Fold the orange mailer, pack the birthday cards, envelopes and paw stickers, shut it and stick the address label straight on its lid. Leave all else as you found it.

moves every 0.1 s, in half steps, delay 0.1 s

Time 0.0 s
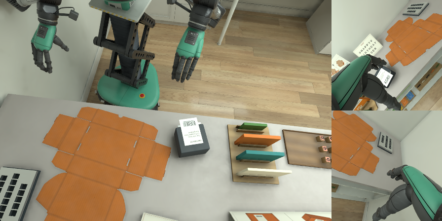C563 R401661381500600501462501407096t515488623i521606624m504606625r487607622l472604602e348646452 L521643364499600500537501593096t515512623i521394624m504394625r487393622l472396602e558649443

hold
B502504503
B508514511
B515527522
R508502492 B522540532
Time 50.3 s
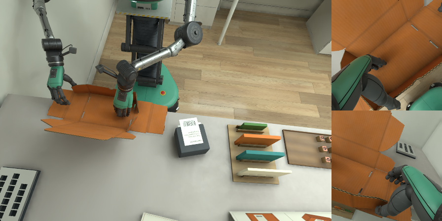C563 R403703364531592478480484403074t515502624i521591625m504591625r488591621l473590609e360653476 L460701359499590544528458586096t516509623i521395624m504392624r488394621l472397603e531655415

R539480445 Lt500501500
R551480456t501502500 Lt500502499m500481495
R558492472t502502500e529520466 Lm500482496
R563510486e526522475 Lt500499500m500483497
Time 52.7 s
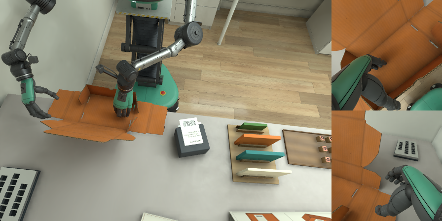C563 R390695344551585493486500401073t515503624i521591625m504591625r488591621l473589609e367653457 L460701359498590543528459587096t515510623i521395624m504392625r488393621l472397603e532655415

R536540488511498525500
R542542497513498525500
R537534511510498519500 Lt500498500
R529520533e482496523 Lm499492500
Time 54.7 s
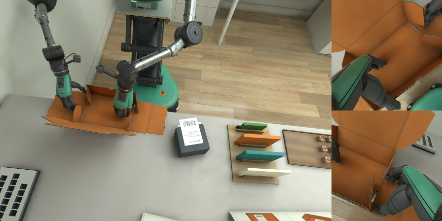C563 R414705361535594501488506401072t517503625i521590625m504591625r488591621l473590609e366655462 L460701359498590543528459587096t516509623i521395624m504392625r488393621l472397603e531655415

R475424500498500475500t498500500
R493410504499500485500 Lm499494501
R501426506
R501462502500500498500t499500500
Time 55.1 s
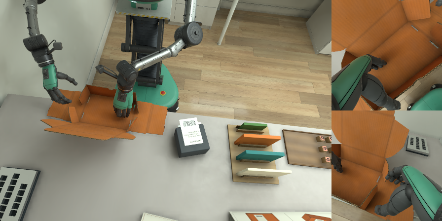C563 R408689362547588499488506401073t516503625i521590625m504591625r488591621l473590609e360647467 L460701358498590543528459587096t516509623i521395624m504393625r488393621l472397603e532655415

R500492498
hold
hold
hold
hold
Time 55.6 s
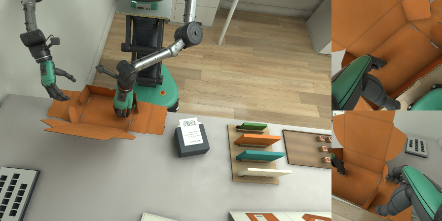C563 R408687363548588500488506401073t515503625i521590625m504591625r488591621l473590609e359646467 L460701358498590543528459587096t516509623i521395624m504393625r488393621l472397603e532655415

hold
hold
Lm500494499
hold
hold
Lm499495500
hold
hold
Lm499495501
hold
hold
hold
Lm499495501
hold
hold
hold
hold
hold
hold
hold
hold
hold
Lm499496501
hold
hold
hold
hold
Lm499495500
hold
hold
hold
hold
hold
hold
hold
Lm499496501
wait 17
Lm499496500
hold
hold
hold
Lm499496501
hold
hold
hold
hold
hold
hold
Lm499496502
R498504501494496501500t500495500i500506500m500505500r500505500l499507497
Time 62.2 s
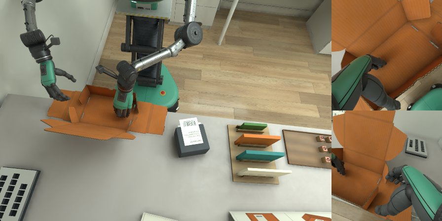C563 R408687363548588500488506401073t515503625i521590625m504591625r488591621l473590609e359646467 L460701358498590543528459587096t516509623i521395624m504393625r488393621l472397603e531655415

R495512513478490499500t500489500i500511500m500510500r500511500l499510496 L505522505
R492518525465486500500t500486499i500511500m500514500r500514500l499513494 L504520507
R493520531459486499500 Lt499499500
R493520531459488499500i500505499r500505500l500506497 Lm499496500
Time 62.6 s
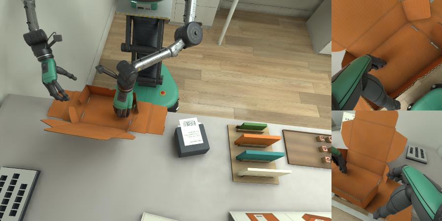C563 R407689366548587488495489401096t515491624i521602625m504603626r487604621l472600605e356644474 L460701358498590543528459587096t515509623i521395624m504393626r488393621l472397603e532655415

R495522530462492497500 L505522505
R493522529462498497500
R491522529464504498500 Lm499497500
R493522531464508496500e495480523
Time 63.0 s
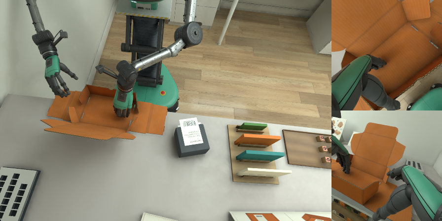C563 R406692371550581469500465406096t515488623i521605625m504606625r487607621l472604602e353638483 L460701358498590543528459587096t515509623i521395624m504393626r488393621l472397603e531655415

R495522530464512494500
R495522530464518494500 Lm499497500
R497524530465524492500
R497524530465530490500 L505520505509500498500t500499501
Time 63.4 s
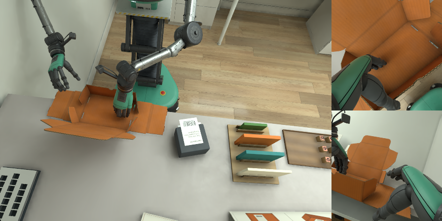C563 R404696378548567443489440421096t515488623i521605625m504606625r487607621l472604602e353636488 L460701358498590544528459587096t515509623i521395624m504393625r488393621l472397603e531655415

R495522530467536490500
R495522530471542491500 L505520505
R497524530474548490500
R500526529476554490500 Lm499498501
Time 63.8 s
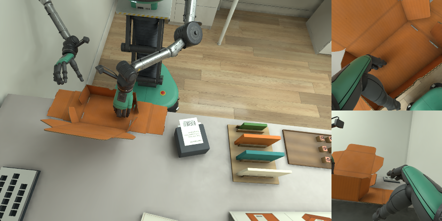C563 R402700383533549419466426442096t515488623i521605625m504606625r487607621l472604602e355645491 L460701358499590544528458586096t515510623i521395624m504393625r488393621l472397603e531655415

R504532526478560491500
R508540520481556492500e582612527
R510552517487536495500
R509562512490516498500 Lt500498500
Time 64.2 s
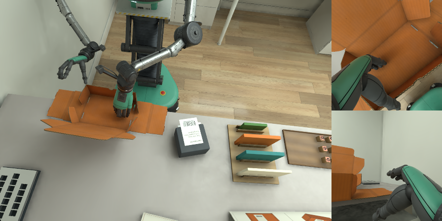C563 R402706389501534406445422471096t515488623i521605625m504606625r487607621l472604602e368666497 L460701358499590544528458586096t515510623i521395624m504393625r488393621l472397603e531655415

R512572511 Lm499499501
R511580505 Lt500498500
R505586489
R499578471
